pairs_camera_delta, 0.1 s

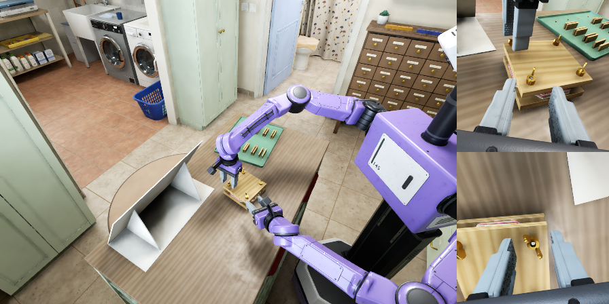R 3 125 1039, 1 74 67, -81 -39 44, 42. L 99 193 945, -37 -29 88, 91 -27 30, 40. Base. Camera 868, -1 -74 -67

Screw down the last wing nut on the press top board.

R: position x=+1 y=+3 z=-1 rotation rx=-0.6 ry=-7.4 rz=-7.4 | L: position x=+0 y=+0 z=+0 | base forward=+0 left=+0 turn_left=+0.0
